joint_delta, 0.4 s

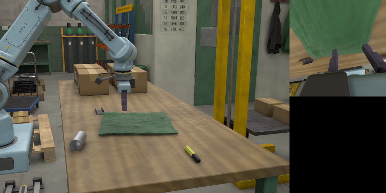R joints -27 32 -41 111 15 56 -36, 525 -23 90, 1 3 -100, -17 -99 -3, 57. Torso joints 496. Base. Camera 285 -1154 369, 27 94 -21, 96 -27 0

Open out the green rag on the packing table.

R564443514642538389418500 B500500500
